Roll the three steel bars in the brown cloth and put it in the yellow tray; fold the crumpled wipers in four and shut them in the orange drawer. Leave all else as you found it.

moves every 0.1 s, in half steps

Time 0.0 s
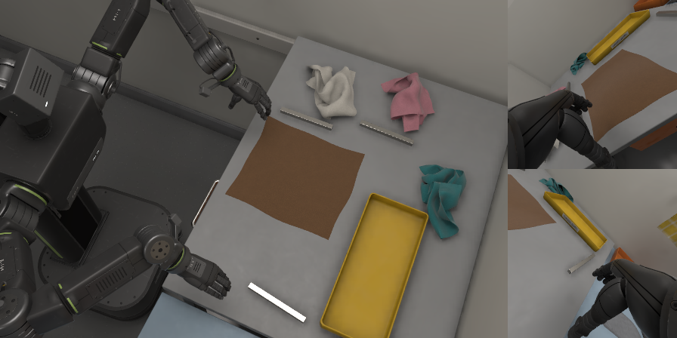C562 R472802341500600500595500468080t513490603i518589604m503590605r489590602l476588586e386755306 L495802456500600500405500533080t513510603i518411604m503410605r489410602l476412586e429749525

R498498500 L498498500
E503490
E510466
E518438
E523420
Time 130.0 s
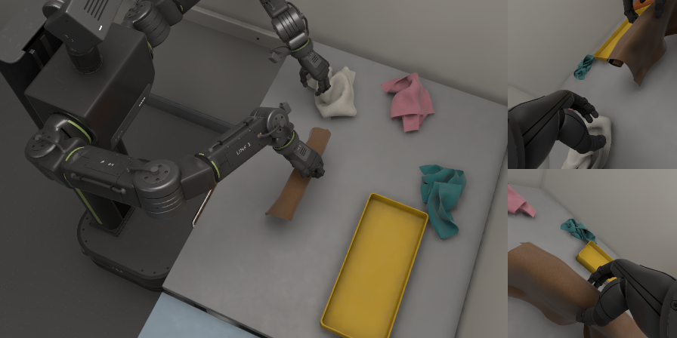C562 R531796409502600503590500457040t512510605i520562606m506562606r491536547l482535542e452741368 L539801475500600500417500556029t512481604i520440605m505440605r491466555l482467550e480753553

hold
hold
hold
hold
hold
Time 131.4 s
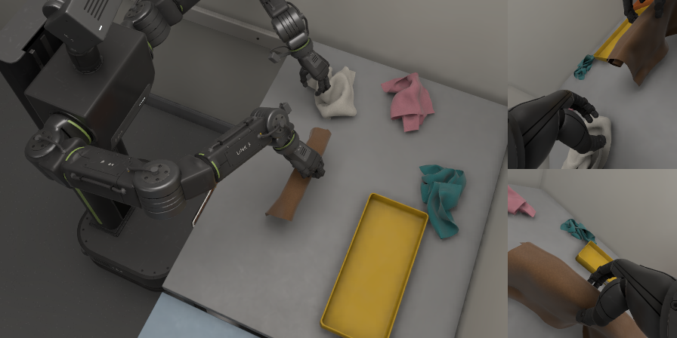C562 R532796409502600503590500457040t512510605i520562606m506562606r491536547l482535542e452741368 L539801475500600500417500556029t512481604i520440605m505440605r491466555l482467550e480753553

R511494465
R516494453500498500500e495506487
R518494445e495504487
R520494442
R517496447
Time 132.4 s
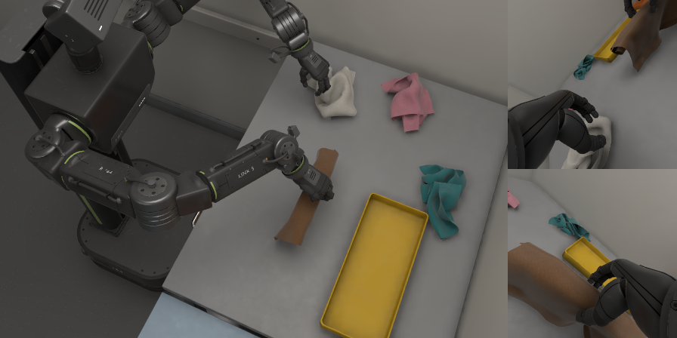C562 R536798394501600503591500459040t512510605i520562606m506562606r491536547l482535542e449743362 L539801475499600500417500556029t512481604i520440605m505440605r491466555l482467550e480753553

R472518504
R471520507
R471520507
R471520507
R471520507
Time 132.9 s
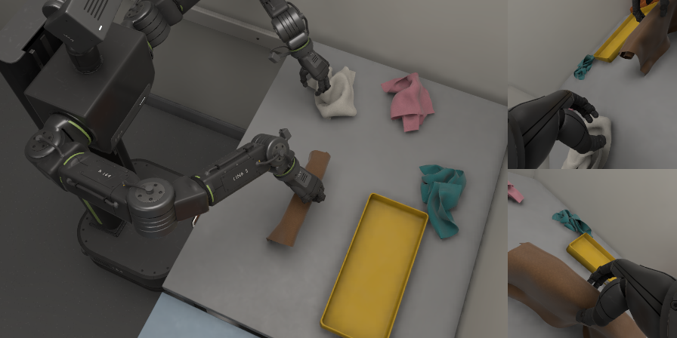C562 R531803395501600503591500459040t512510605i520562606m506562606r491536547l482535542e448745359 L539801475499600500417500556029t512481604i520440605m505440605r491466555l482467550e480753553

R469520507
R469520509e497502495
R469518509e497502495
R469518509e497502495
R469518509e499506494
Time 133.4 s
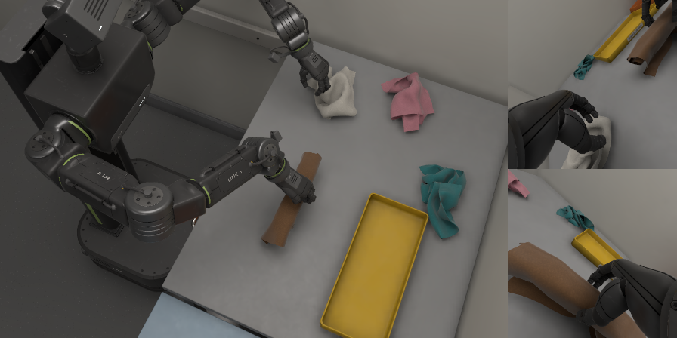C562 R527808397501600503591500459040t512510605i520562606m506562606r491536547l482535542e447745357 L539801475499600500417500556029t512481604i520440605m505440605r491466555l482467550e480753553

R469520509e499508494
R471520509e499506496
R469520509e499508496
R471518509e499508496
R469518509e499508496
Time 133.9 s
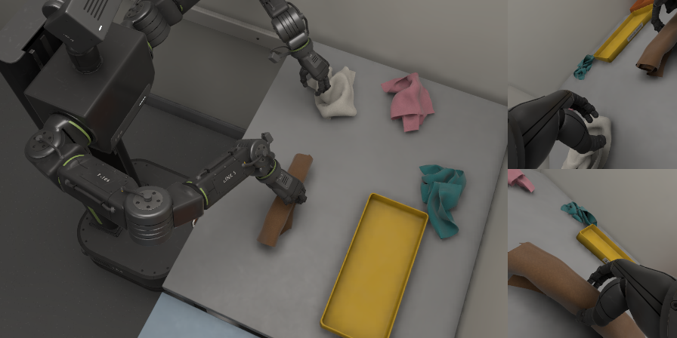C562 R521813399501600503591500459040t512510605i520562606m506562606r491536547l482535542e446747356 L539801475499600500417500556029t512481604i520440605m505440605r491466555l482467550e480753553

R471516509e499506496
R471516509e500504498
R472514511
R472512511
R472512511
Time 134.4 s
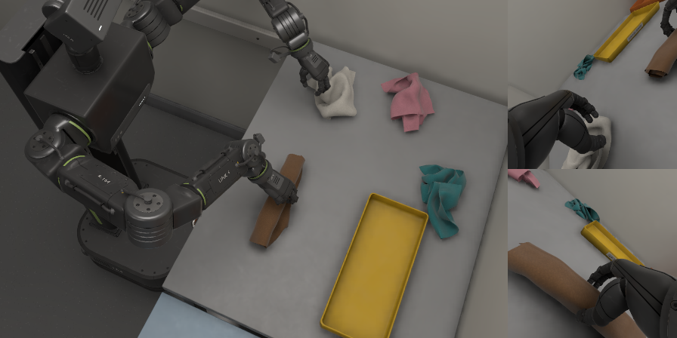C562 R516818401501600503591500459040t512510605i520562606m506562606r491536547l482535542e446748355 L539801475499600500417500556029t512481604i520440605m505440605r491466555l482467550e480753553

R473512508
R473512508
R473512508
R472510511
R472508511
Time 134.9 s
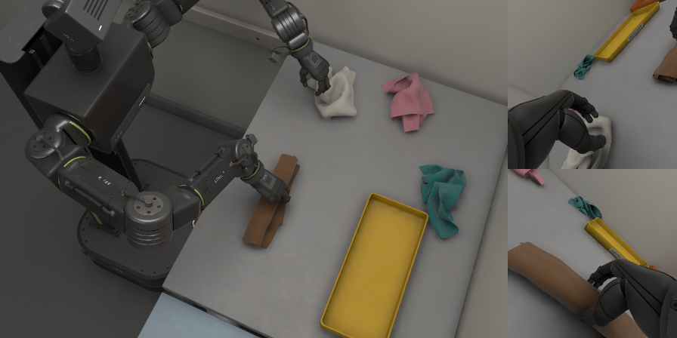C562 R512821402501600503591500459040t512510605i520562606m506562606r491536547l482535542e446749354 L539801475500600500417500556029t512481604i520440605m505440605r491466555l482467550e480753553

R472506511
R474504510
R474504510
R476504510
R476502510
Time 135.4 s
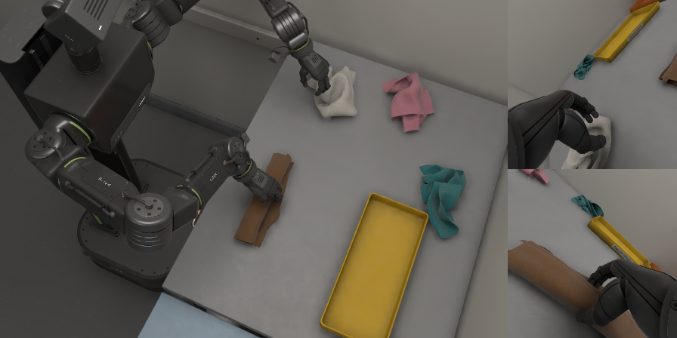C562 R506823405501600503591500459040t512510605i520562606m506562606r491536547l482535542e445751354 L539801475500600500417500556029t512481604i520440605m505440605r491466555l482467550e480753553

R477500509e500498500
R477500509e500498500
R477500507e503500505
R479502507e500500500
R481504506e503504503
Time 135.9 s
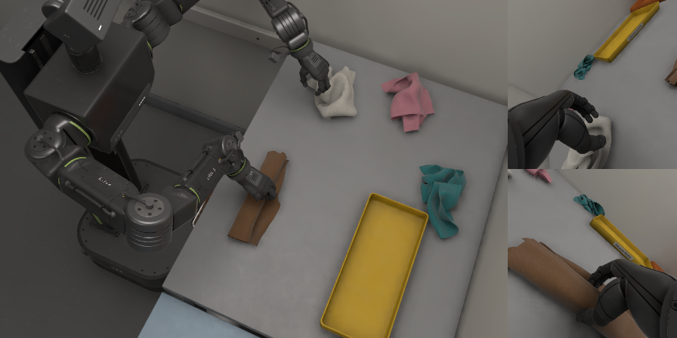C562 R503824407501600503591500459040t512510605i520562606m506562606r491536547l482535542e446751354 L539801475500600500417500556029t512481604i520440605m505440605r491466555l482467550e480753553

R485504505e503504503
R488502503e503502505
R492502502
hold
Ri498481495
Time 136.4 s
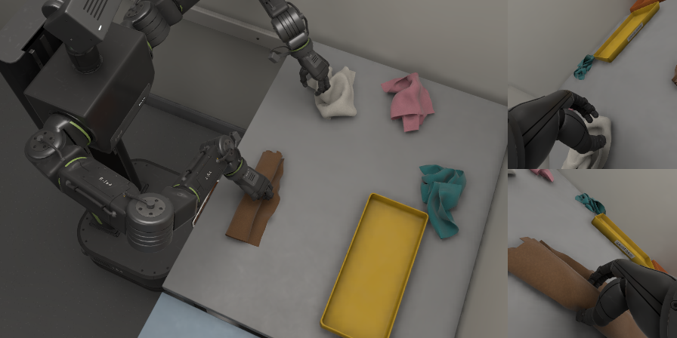C562 R501826407501600503591500459040t512510605i520562606m506562606r491536547l482535542e446751354 L539801475500600500417500556029t512481604i520440605m505440605r491466555l482467550e480753553

hold
R496494499
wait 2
R498498498
Rt503527494i498488497m499488496r500500501l500500501
Rt501509499i499502500m499502499r500499503l501499503
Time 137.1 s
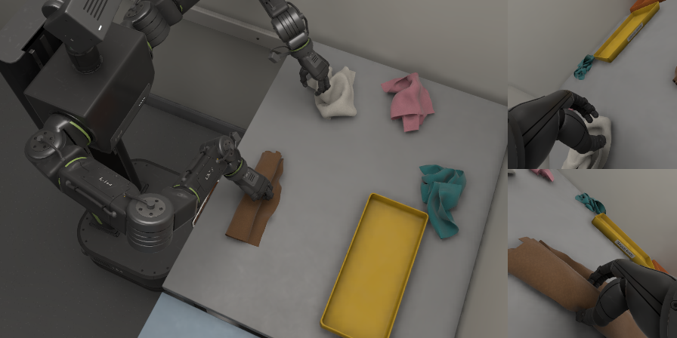C562 R501826407501600503591500459040t512510605i521563606m506563606r492536547l482535543e446751354 L539801475500600500417500556029t512481604i520440605m505440605r491466555l482467550e480753553

Rt501496500i499511500m499511500r500497506l501498506
Rt501493500i499512500m499512499r500498507l500499504
Rt501492500i499511499m500511499l500499502
Ri500504499m500505499l500500501
Rt500499500m500501500l500500501
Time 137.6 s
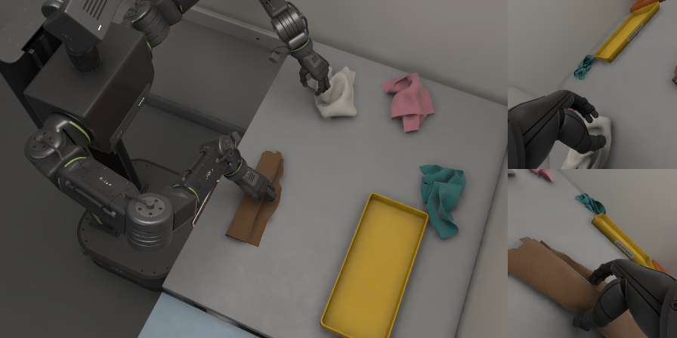C562 R501826407501600503591500459060t513503605i520575605m505576605r492534555l482533548e446751354 L539801475500600500417500556029t512481604i520440605m505440605r491466555l482467550e480753553

Ri500499500r500500501
Rl500500501
Rm500499500l500500501
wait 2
R498496500t500494500i500506500m500506500l501500501 L493500489t500505500i500495500m500495500
R498490500t500489499i500512500m500512500 L487502478498498500500t500511500i500489500m500489500
R498484500t500487498i500513499m500514500e498482500 L481508461498496500500t500516500i500484500m500484500
R498478498e499474506 L476510448497494503500t500518500i500482500m500482500
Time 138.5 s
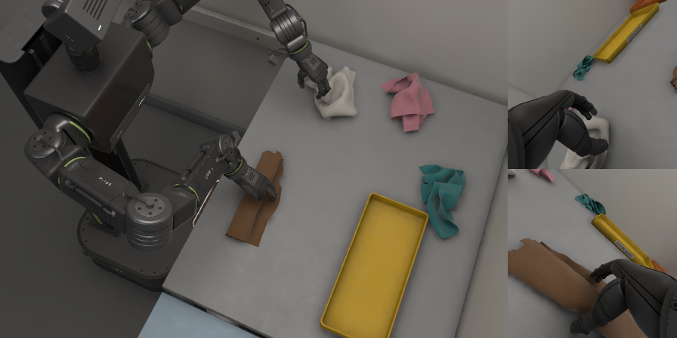C562 R501825407501600503591500459078t513495604i520586605m505585605r492534556l482533550e446751354 L538802473499600499416500555047t512490605i520430606m505430605r491466555l482467550e481752552

R498476498t500495499i500503499e497466505 L472512439495494503500t500519499i500482499m500482500
R498474498e498464509 L471514433495492503500t500515499i500487499m500486500
R497474495i500501500 L471514433495492503500i500492499
R496476493 L470514431495492503500m500496500
R495480487502500500500 L469514433493492504500e533488456
